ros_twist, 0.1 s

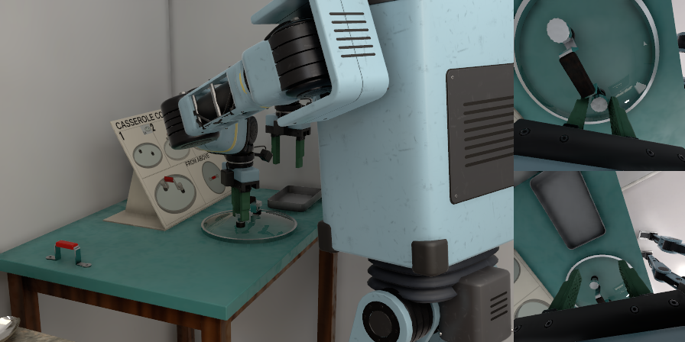R 521 -170 148, 1 -1 -100, -96 -27 0, 60. L 482 14 52, 0 -1 -100, -98 19 0, 31. Base. Camera -700 906 528, 76 -60 -24, -62 -78 0

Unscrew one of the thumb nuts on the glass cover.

right_twist: {linear: {x: 0.000, y: 0.000, z: 0.000}, angular: {x: 0.00, y: 0.00, z: 0.00}}
right_gripper: {position: 0.060}
left_twist: {linear: {x: 0.000, y: 0.000, z: 0.000}, angular: {x: 0.00, y: 0.00, z: 1.03}}
left_gripper: {position: 0.031}
cmd_vel: {linear: {x: 0.000, y: 0.000}, angular: {z: 0.00}}
